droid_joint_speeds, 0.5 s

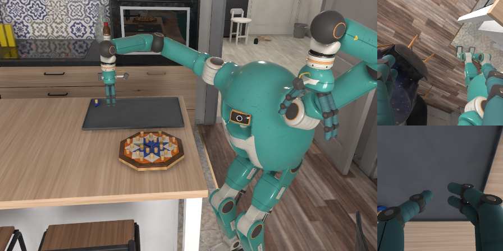R joints 111 95 -77 90 107 -91 -47, 510 -427 82, 2 5 -100, 38 92 6, 22, tips 0 -20 146, 12 19 147, -12 19 147. L joints 46 141 -2 88 140 -109 100, 336 425 321, 0 0 -100, 0 -100 0, 126, tips 0 75 145, 12 -74 147, -12 -74 147. Torso joints 396. Base. Camera 1018 845 702, -52 -70 -48, -81 58 3

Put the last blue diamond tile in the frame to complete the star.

[-0.07, 0.02, -0.10, -0.69, -0.01, -0.03, -0.52, 0.83, 0.000, 0.000, 0.000, 0.000, 0.000, 0.000, 0.000, 0.000, 0.000, 0.00, 0.00, 0.00, 0.00, 0.00, 0.00, 0.00, 0.00, 0.000, 0.000, 0.000, 0.000, 0.000, 0.000, 0.000, 0.000, 0.000, 0.001, 0.000, 0.000, 0.000]
